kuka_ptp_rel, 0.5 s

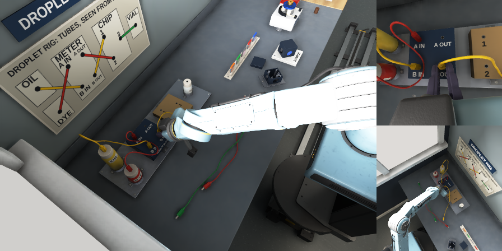R joints -59 53 -34 86 3 10 31, 650 391 917, 70 11 -71, 14 -99 -1, 12. Torso joints 495. Camera 351 620 1545, 32 -41 -85, -84 -54 -6

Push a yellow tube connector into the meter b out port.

PTP_REL {A1 0.53, A2 0.52, A3 0.75, A4 -0.34, A5 0.03, A6 0.05, A7 -0.22}
GRIP(0.3)
